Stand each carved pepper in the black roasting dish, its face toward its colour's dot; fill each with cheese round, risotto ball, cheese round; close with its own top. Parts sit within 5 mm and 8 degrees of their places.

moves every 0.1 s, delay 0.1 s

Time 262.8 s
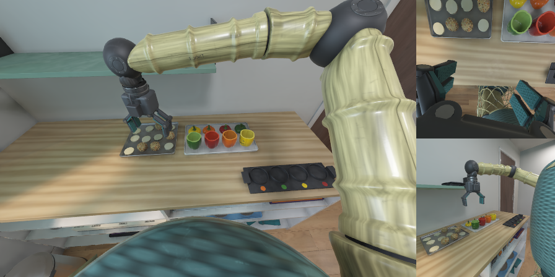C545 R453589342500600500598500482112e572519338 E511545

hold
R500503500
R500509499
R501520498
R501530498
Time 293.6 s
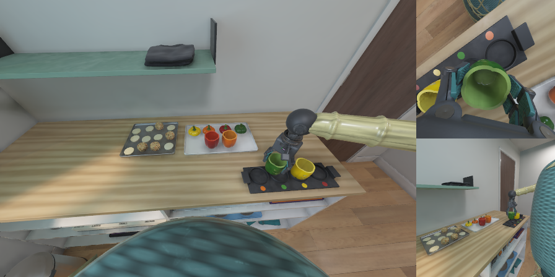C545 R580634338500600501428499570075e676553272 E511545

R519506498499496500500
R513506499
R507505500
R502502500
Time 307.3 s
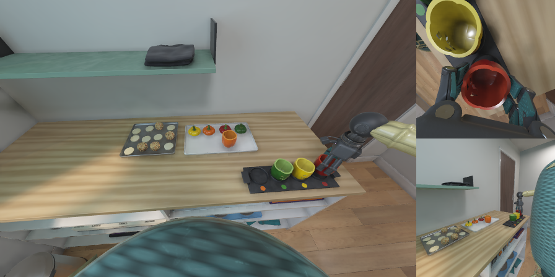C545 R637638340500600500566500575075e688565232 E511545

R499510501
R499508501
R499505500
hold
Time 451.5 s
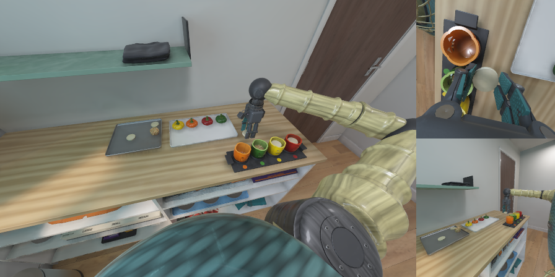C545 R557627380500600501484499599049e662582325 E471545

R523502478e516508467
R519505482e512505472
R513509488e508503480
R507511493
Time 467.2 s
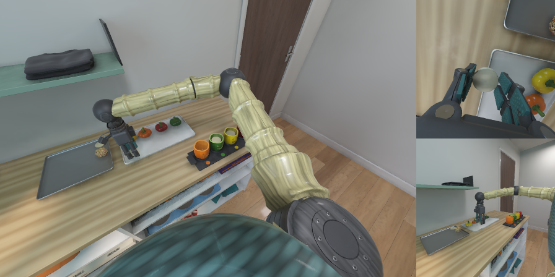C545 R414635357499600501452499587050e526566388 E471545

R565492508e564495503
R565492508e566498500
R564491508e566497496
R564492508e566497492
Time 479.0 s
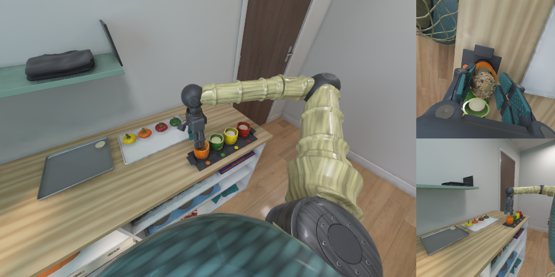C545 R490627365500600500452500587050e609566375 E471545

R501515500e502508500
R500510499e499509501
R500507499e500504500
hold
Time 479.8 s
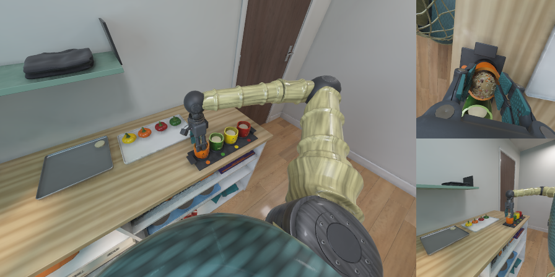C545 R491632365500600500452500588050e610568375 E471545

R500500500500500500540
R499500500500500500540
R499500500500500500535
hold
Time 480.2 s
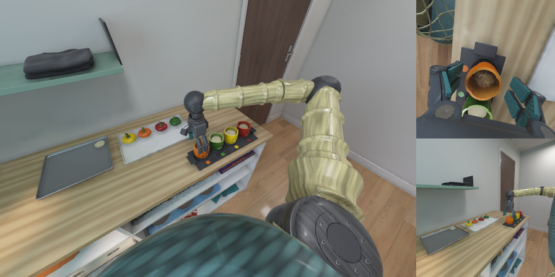C545 R491632365500600500452500587099e610568375 E471545

hold
hold
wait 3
R495495500
R489490501
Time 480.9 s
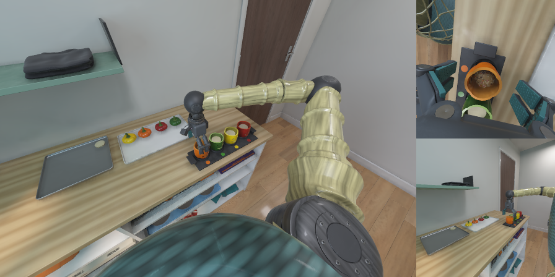C545 R491632365500600500452500587111e610568375 E471545

R476488503
R463490505500500500460e462493517
R449497507500499500460e448495521
R440504508500499500460e439497522
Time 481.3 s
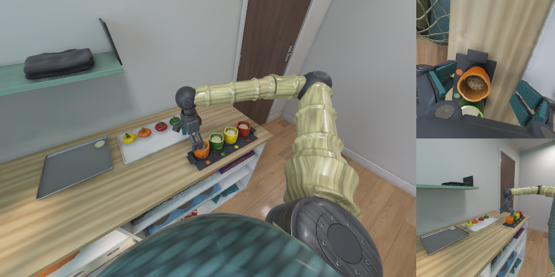C545 R481628367500600500452500587111e600566379 E471545

R438509508500499500462e435500519
R437511509e437502516
R437512509e438505512
R437512509e437504508
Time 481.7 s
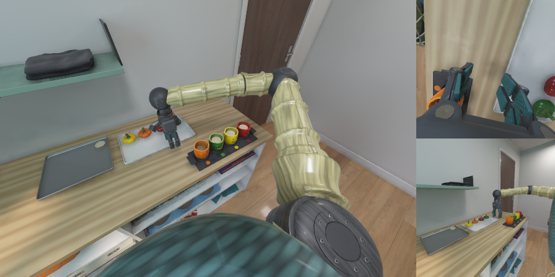C545 R455632370501600499450501587061e573566388 E471545

R437513508501499501500e440506505
R437511509e440507502
R437508509501499501500e440506499
R436505509e438504495
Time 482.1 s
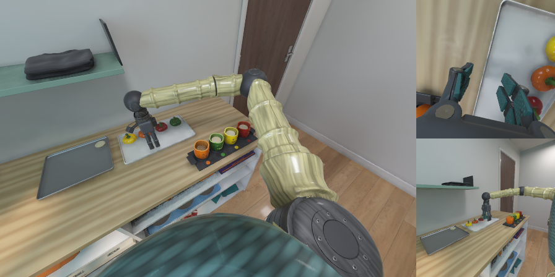C545 R427637374501600499450501586061e545568390 E471545

R435502509e440504492
R436501509501499501500e438503488
R436499510e439503485
R436500510e440507482
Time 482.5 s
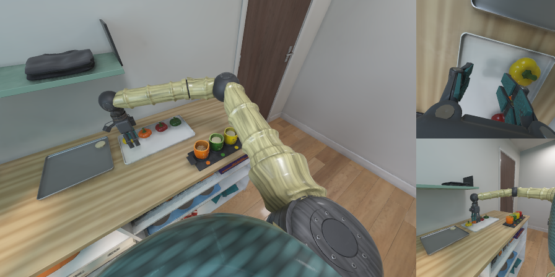C545 R399638378501600499449501586061e518570386 E471545

R437502510e439505478
R439506509502499501500e439507474
R445506508e444508473
R451505508e449508472
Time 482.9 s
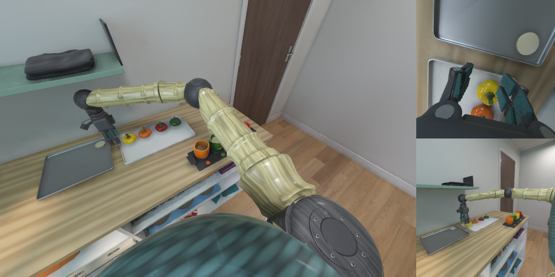C545 R371639382501600499448501585061e491572377 E471545

R458504507501500501500e455507472
R464505506e461509473
R471503506e467506476
R477502504e475505479
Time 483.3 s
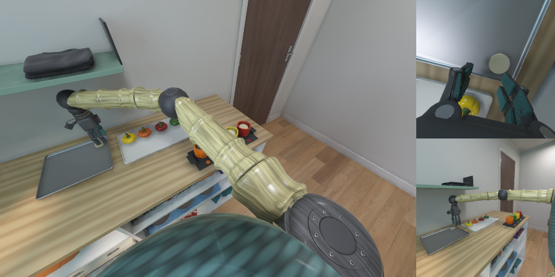C545 R352641384501600499448501585061e470576364 E471545

R485502503
R491501503
R496500502
R498500500
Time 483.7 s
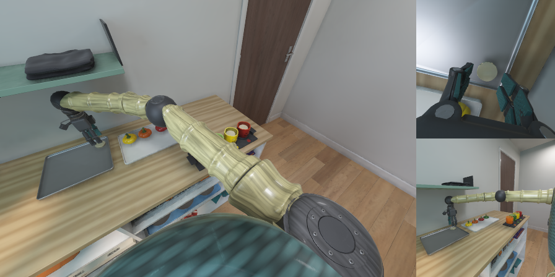C545 R345643386500600499448501585061e461579356 E471545

hold
hold
R500505500
R499512500500499500500
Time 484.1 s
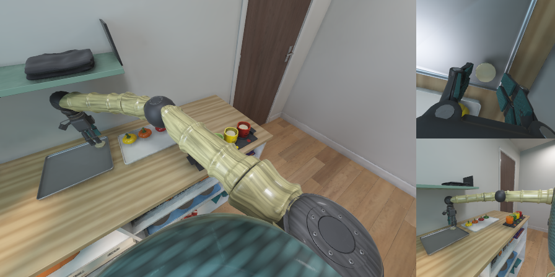C545 R344643386500600500448500585061e460579355 E471545

R498520500
R499522500
R500518499
R500512499
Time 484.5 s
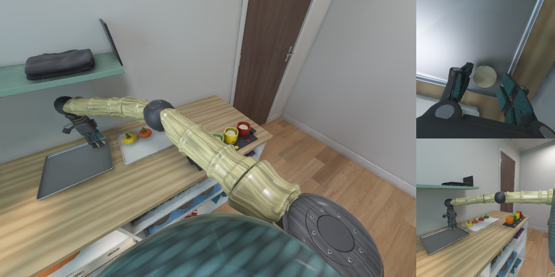C545 R344650386500600500447500585061e459582354 E471545

hold
hold
R500500500500500500483
hold
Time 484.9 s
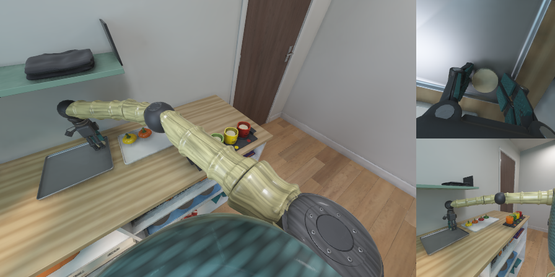C545 R344654386500600500447500585061e459584354 E471545

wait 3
R500499500500500500493
R500499500500500500504
hold
hold
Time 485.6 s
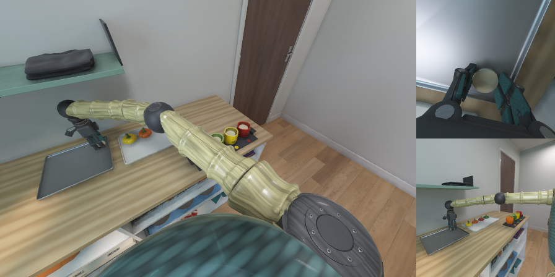C545 R343654386500600500447500585050e459584354 E471545

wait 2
R500493499
R501485499
R506478499e509490509
R513476499e518489516
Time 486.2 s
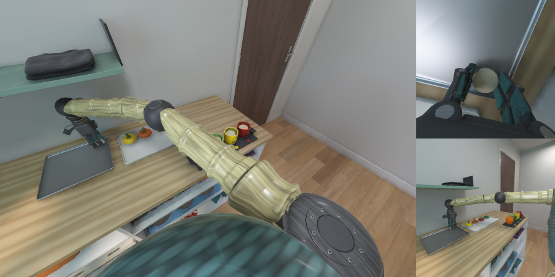C545 R344649385500600500447500585050e459582355 E471545

R529480498e537485530
R546485494e555487541
R559489493e563487543
R563491493e566489538
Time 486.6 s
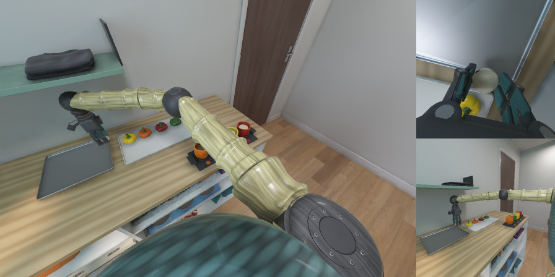C545 R359642384499600501447499585050e475576367 E471545

R564493492e564490532
R564493492e564492527
R565497492e561494522
R565498492e561495518
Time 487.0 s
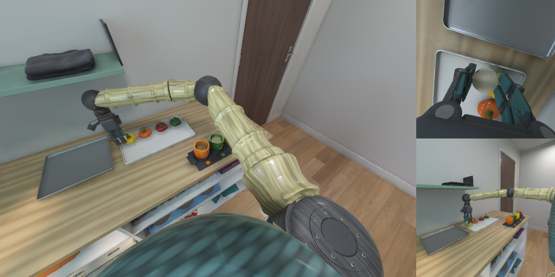C545 R387638380499600501447499585050e503572382 E471545

R565501491e563498515
R565500492e563498512
R565498493e561496508
R565497492e560495504
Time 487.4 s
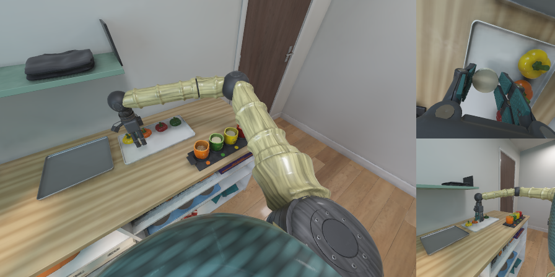C545 R415638377499600501447499585050e531570389 E471545

R565492491e562495501
R563487492e562495498
R563487492e563496495
R563487492e563494491
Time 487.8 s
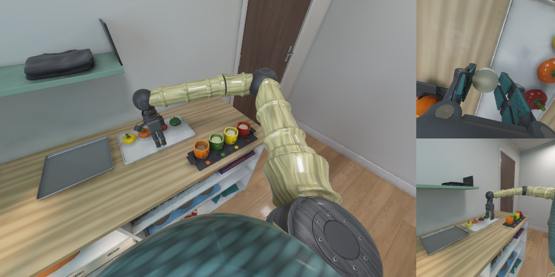C545 R443634374499600501447499585050e558567390 E471545

R560488492e560495488
R557489493e557499486
R552490494e552501485
R548492494e548502484
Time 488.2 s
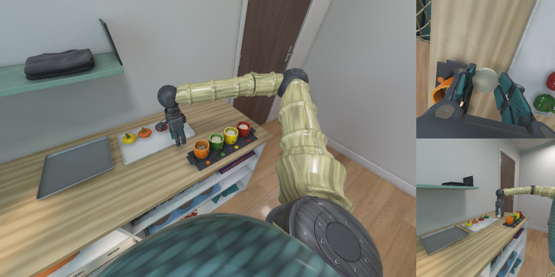C545 R469628371499600501447499585050e585566385 E471545

R543496494
R537499495
R532502496
R526505496
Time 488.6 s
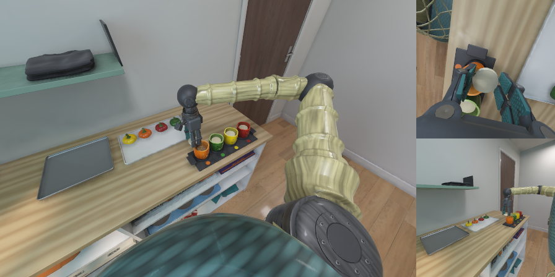C545 R486628368500600501447499585050e604567378 E471545

R518509497
R510511499
R505511500
R502508500e504506499
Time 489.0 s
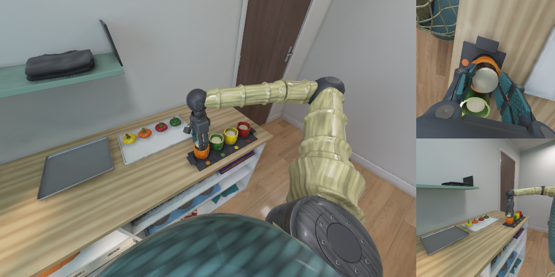C545 R494632368500600500447500585050e613569373 E471545

Re501506500
hold
hold
hold
hold
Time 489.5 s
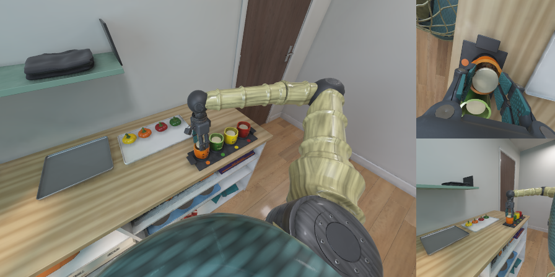C545 R494633368500600500447500585050e614570373 E471545

R499500499
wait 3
R500499499
R500499498
hold
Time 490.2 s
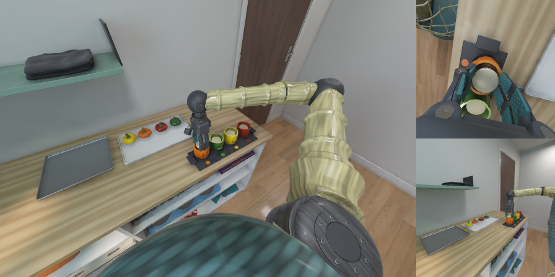C545 R494633367500600500447500585050e613570373 E471545

R500500499500500500514
hold
hold
hold
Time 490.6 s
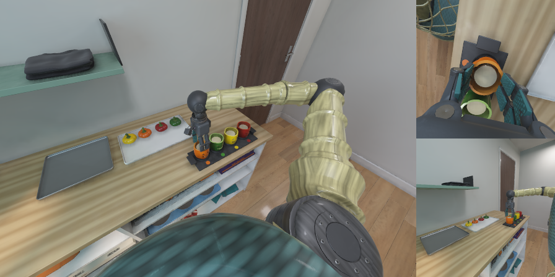C545 R494633367500600500447500585063e614570373 E471545

hold
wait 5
R497493500
R492488501500501500500
R480487504500502500500
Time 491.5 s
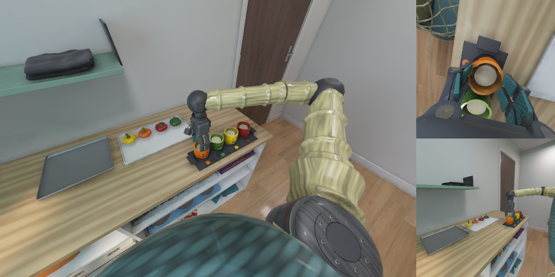C545 R494632367500600500447500585064e613569373 E471545

R467491508500503500500
R453496512500505500500e454493521
R444501514500508500476e444497523
R439507515500509500500e439500522
